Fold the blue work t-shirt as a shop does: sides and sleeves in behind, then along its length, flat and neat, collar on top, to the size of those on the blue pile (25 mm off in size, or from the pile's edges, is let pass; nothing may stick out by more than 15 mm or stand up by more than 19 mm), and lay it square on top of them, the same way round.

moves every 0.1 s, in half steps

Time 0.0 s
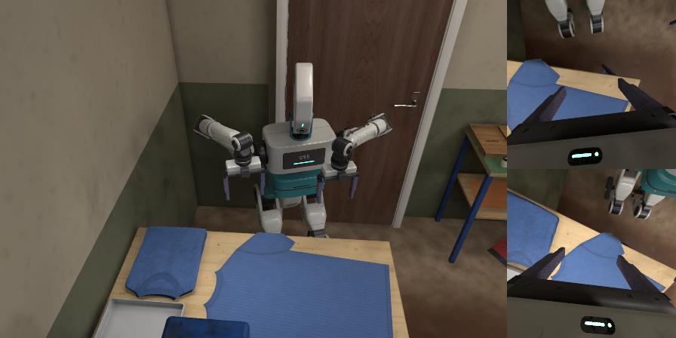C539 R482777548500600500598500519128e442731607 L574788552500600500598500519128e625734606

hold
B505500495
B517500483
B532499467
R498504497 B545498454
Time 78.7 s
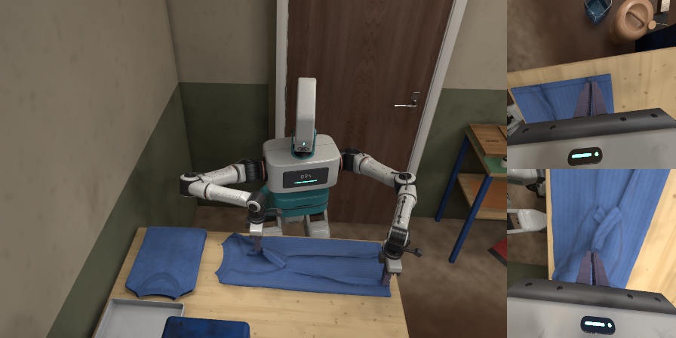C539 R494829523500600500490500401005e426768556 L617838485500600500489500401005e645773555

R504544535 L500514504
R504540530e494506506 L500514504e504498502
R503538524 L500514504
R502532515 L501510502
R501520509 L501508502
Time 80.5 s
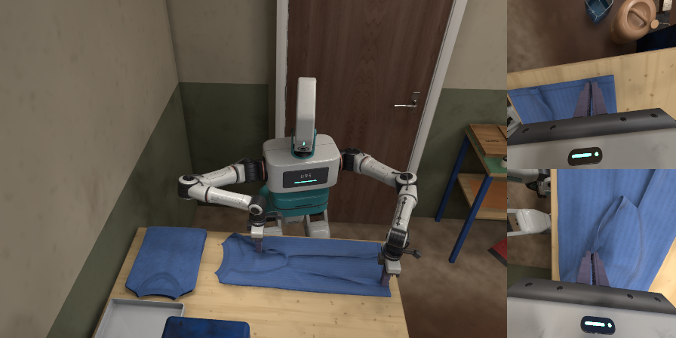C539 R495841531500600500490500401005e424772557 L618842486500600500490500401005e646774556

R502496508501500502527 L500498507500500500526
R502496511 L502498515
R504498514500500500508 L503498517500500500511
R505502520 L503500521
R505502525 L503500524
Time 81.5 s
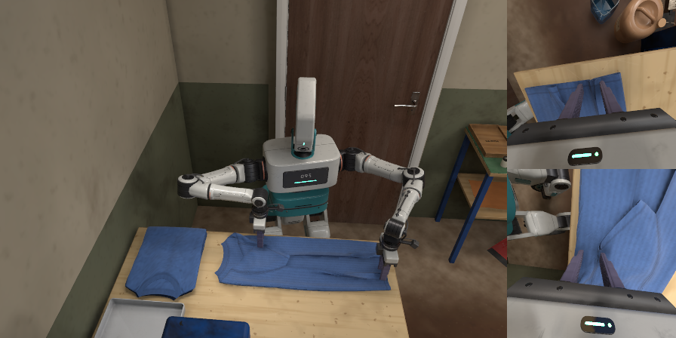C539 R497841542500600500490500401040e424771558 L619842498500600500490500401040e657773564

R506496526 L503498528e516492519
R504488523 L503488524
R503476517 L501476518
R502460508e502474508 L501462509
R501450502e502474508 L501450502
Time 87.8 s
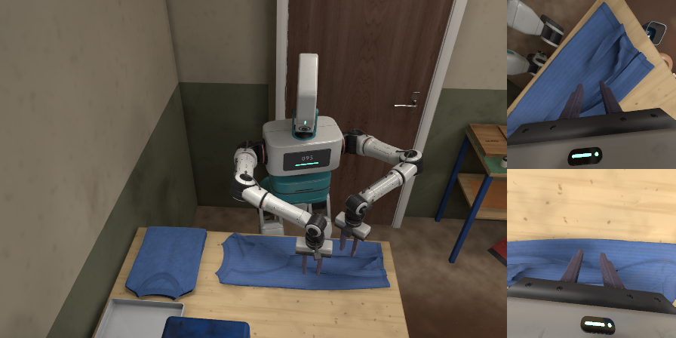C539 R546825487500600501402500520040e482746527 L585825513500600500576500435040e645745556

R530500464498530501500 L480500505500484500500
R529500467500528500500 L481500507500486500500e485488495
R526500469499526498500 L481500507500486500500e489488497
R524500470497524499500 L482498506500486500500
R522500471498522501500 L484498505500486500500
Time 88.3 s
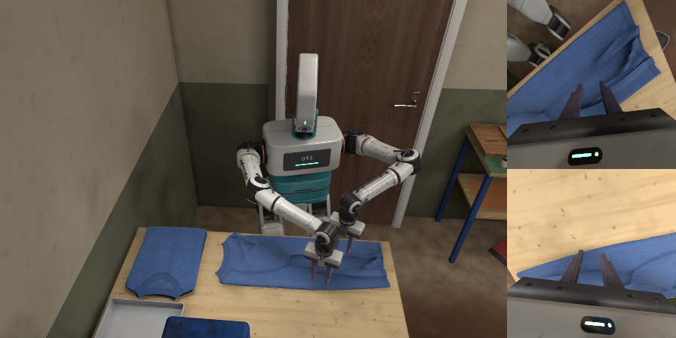C539 R553825478500600501410500544040e495750527 L579825515500600500584500446040e642743554

R520500474498518501500 L486500504500488500500
R512500486500510500500
R502500496500504500500
L500500500
hold
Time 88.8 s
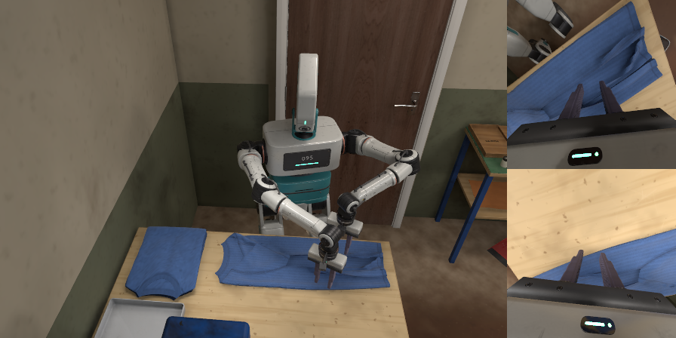C539 R555825476500600501414499551040e501752527 L578825515500600500586500450040e641743554

B500500501
B501500509
B502500523
R504500500 B502500538
L503500501 B503500552
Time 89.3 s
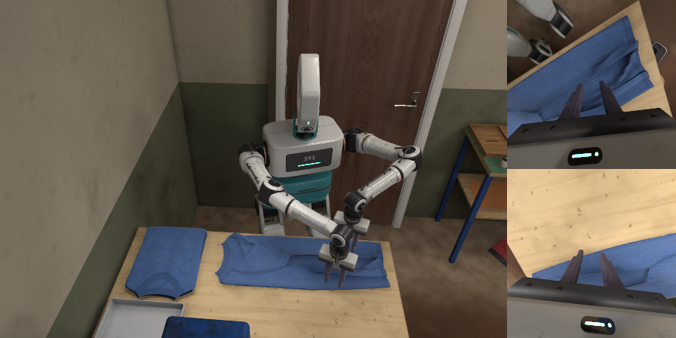C539 R568825477500600500410500543040e508752524 L587825518500600500590500457040e645743559

B504500562
B505500567
L500500500500498500500 B505501568
R501500502 B504501566
B503500559
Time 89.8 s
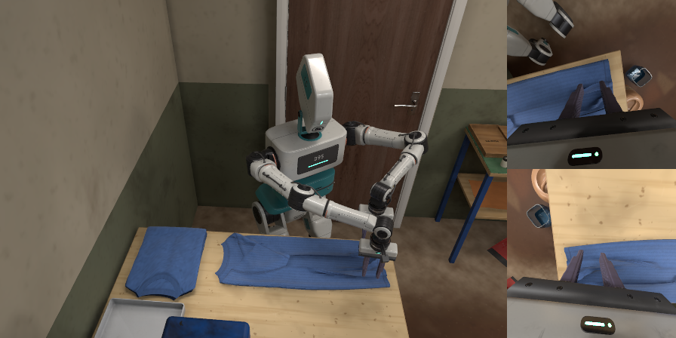C539 R605825486499600500402499519040e535752517 L613825530500600500598500482040e659743585

B503500548
R498500497499500498500 B502500534
R498500497 L499500498 B501500518
hold
R496498498 L497500499500502500500
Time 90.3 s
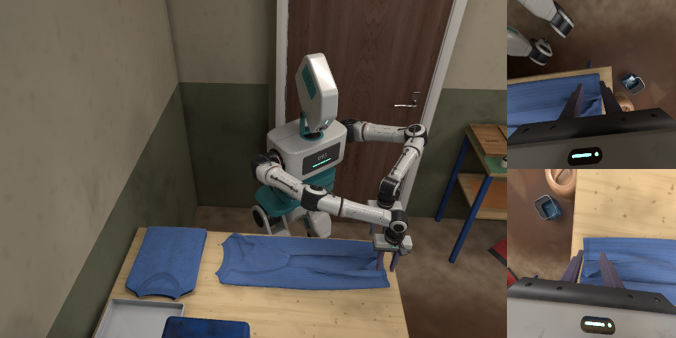C539 R616825490500600500401500510040e546752515 L621825536500600500600500490040e662743597

L499500498
hold
hold
hold
R501510497500496500503 L500510500500500500503
R501520495500492500500 L502522499
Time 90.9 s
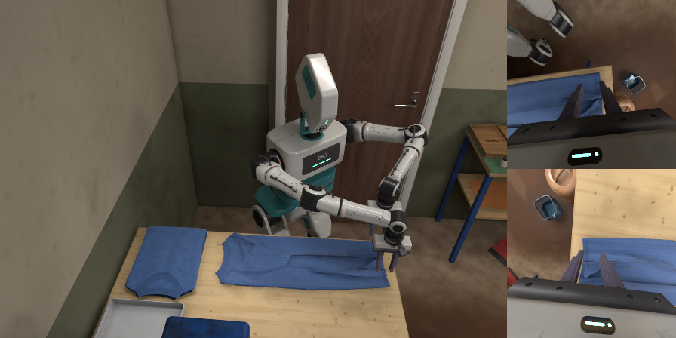C539 R616826490500600500400500509040e545752515 L621826535500600500599500490040e662744596

R500528493500490500500 L501530497
R502532492500490500500 L501534497
R502536492500490500500 L500536500
R501536495500492500500 L500536500
R500536496500494500500 L502536499
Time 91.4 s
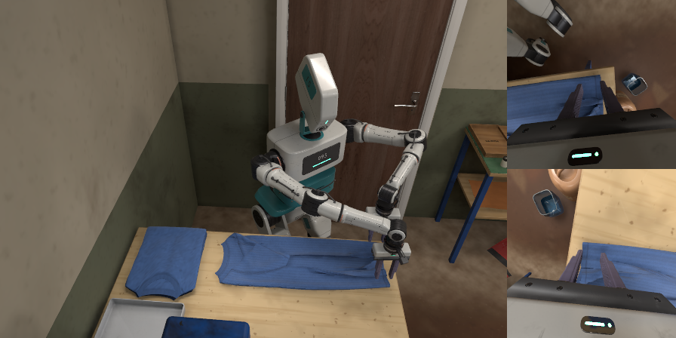C539 R616834488500600500400500500043e547758515 L621835535500600500599500490043e662749595

R501532495499494498500 L502532499
R501530497 L500528500
R501524497500498500500 L500522500
R502520499 L500518500e498502497
R501514502 L502514499
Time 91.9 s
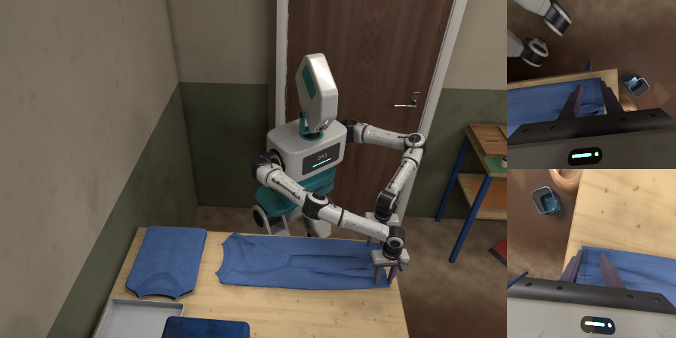C539 R617842487500600500400500497043e548762516 L621842535500600500599500490043e662752593

R500510500 L499508498
R499508498 L500506500
L500506500
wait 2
R497506499500500500492 L498506501500500500492
R493506500500500500490 L496506500500500500490
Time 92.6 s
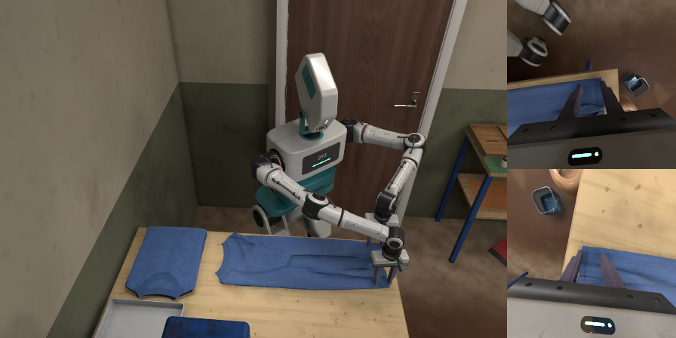C539 R617843488500600500400500497043e548762515 L621843535500600500599500490043e662752593

R490506499500500500490 L493506500
R492506498 L491506501
R492506498501500502500 L490506503
R493504500501500502490 L492506502501500502490
R491506501501500502490 L492506502501502502490
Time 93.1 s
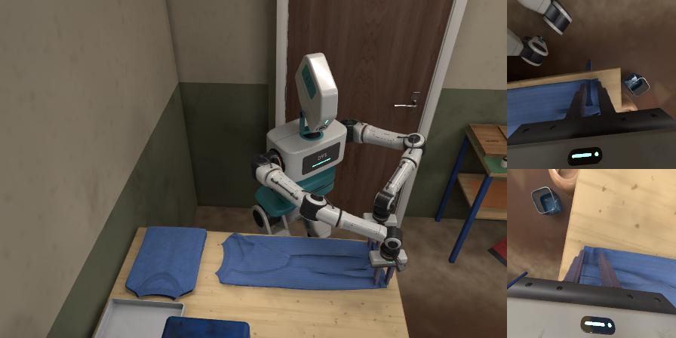C539 R615843487500600500400500497033e546761514 L619843535500600499599500490024e661752593

R491506501501500502490 L492506502503502501490
R491504501 L490506503
R493504500500500500490 L492506502500500500493
R490506499500500500490 L492506502500500500493
R491506501500500500493 L492506502
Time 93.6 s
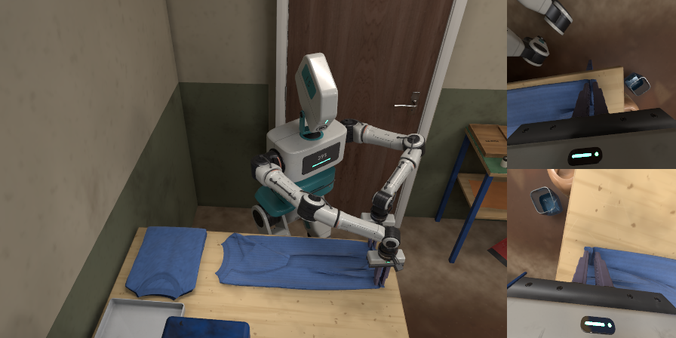C539 R613843487500600499400500497014e543760512 L617843535501600499599499489009e661752592

R495506499501500502493
hold
hold
hold
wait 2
R495500491498502501500 L497500502
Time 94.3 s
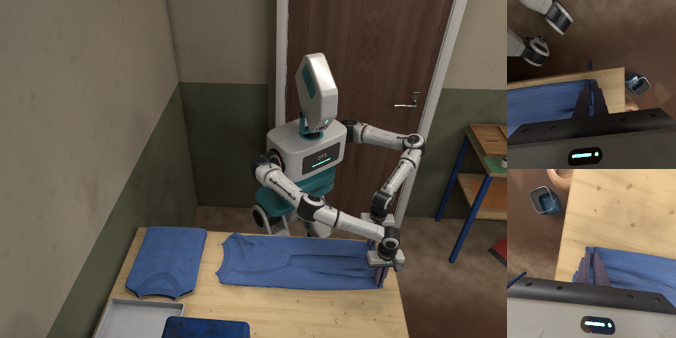C539 R613843487500600500400500497008e543760512 L617842535501600500599499489009e660752591

R493492483496504500500 L495492503
R489484477494508501500 L494484501
R488476475494510501500 L493476500
R486470473493510500500 L489470502
R485466474495510499500 L487466501
